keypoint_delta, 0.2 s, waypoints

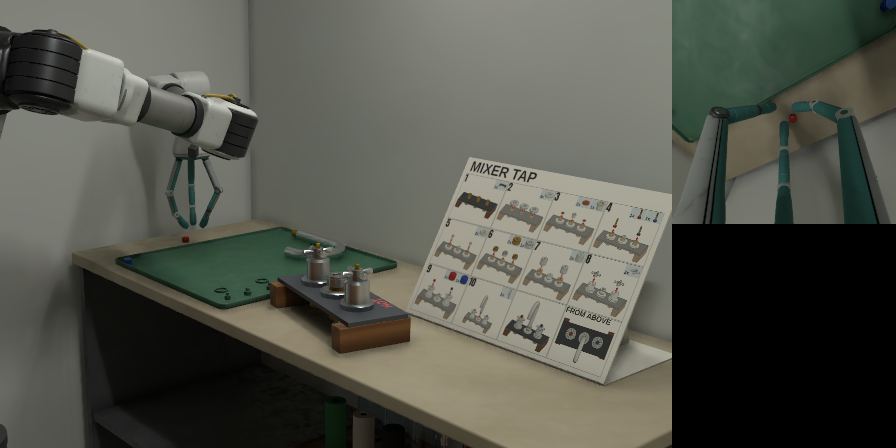R -311 519 2156, 1 100 -1, -95 1 33, 27, tips 0 -20 200, 18 10 200, -17 10 200. Base. Camera 571, 0 24 97, 100 -1 0

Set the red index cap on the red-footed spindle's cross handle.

R476506525506500501497500504t500500500i500500500m500500500 B500500500
